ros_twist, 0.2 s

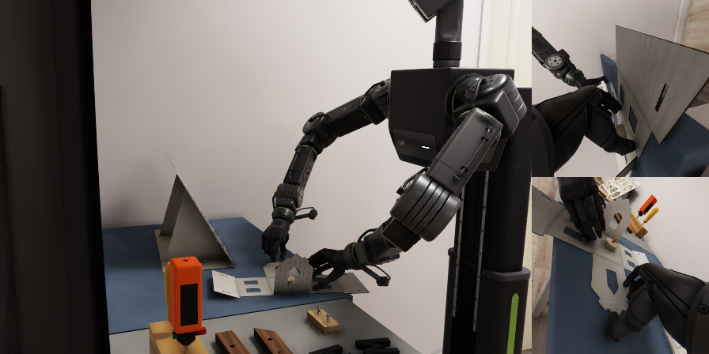R 405 -195 10, 9 11 -99, 59 79 14, 31, tips 13 9 91, 13 69 92, 5 36 63, -8 34 56, -18 33 50. L 362 -25 10, 76 -9 -64, 6 100 -7, 55, tips 9 -7 104, 15 -74 105, 3 -74 105, -10 -76 102, -23 -77 91. Base. Camera 792 1138 487, -25 -95 -17, -97 25 1

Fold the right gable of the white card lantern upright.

right_twist: {linear: {x: 0.004, y: 0.015, z: -0.030}, angular: {x: 0.00, y: 0.00, z: 0.00}}
right_gripper: {position: 0.031}
right_thumb: {thumb_x: 0.000, thumb_y: 0.000, thumb_z: 0.000}
right_index: {index_x: 0.000, index_y: 0.000, index_z: 0.000}
right_middle: {middle_x: 0.000, middle_y: 0.000, middle_z: 0.000}
right_ring: {ring_x: 0.000, ring_y: 0.000, ring_z: 0.000}
right_little: {little_x: 0.000, little_y: 0.000, little_z: 0.000}
left_twist: {linear: {x: 0.000, y: 0.000, z: 0.000}, angular: {x: 0.00, y: 0.00, z: 0.00}}
left_gripper: {position: 0.056}
left_thumb: {thumb_x: 0.000, thumb_y: 0.000, thumb_z: 0.000}
left_index: {index_x: 0.000, index_y: 0.000, index_z: 0.000}
left_middle: {middle_x: 0.000, middle_y: 0.000, middle_z: 0.000}
left_ring: {ring_x: 0.000, ring_y: 0.000, ring_z: 0.000}
left_little: {little_x: 0.000, little_y: 0.000, little_z: 0.000}
cmd_vel: {linear: {x: 0.000, y: 0.000}, angular: {z: 0.00}}
